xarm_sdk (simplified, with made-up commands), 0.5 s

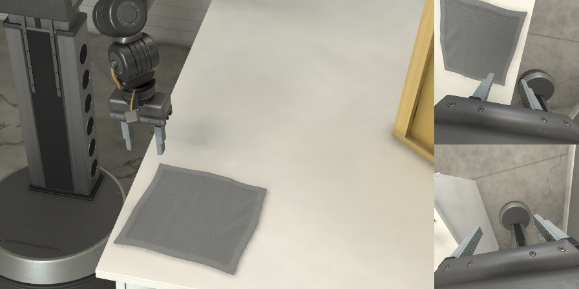R 455 46 1192, 0 0 -100, 0 -100 0, 110. L 522 484 1049, 0 8 -100, -7 -99 -8, 54. Camera 1581 808 1986, -75 -13 -64, -20 98 4
right.set_servo_cartesian([454.6, 45.7, 1191.9, 180.0, 0.0, 0.1])
right.set_gripper_position(850)
left.set_servo_cartesian([522.3, 483.7, 1049.3, -175.5, 0.4, -4.1])
left.set_gripper_position(414)

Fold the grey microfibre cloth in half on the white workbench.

right.set_servo_cartesian([454.8, 45.3, 1191.9, 180.0, 0.0, 0.0])
left.set_servo_cartesian([556.5, 475.3, 968.0, -173.2, 0.1, -5.9])
